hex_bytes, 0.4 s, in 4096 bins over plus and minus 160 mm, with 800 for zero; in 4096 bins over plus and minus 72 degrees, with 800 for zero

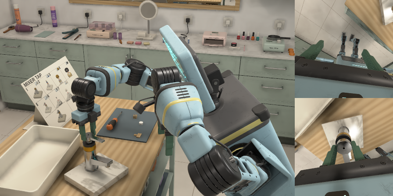R -246 767 1213, 0 100 0, 62 0 79, 41. L 47 612 932, 0 100 0, -16 0 99, 110. Base. Camera 1825, -1 45 90, 100 1 0

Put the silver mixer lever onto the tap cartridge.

7FD7FD885800800800B68800800800800800800000800800800
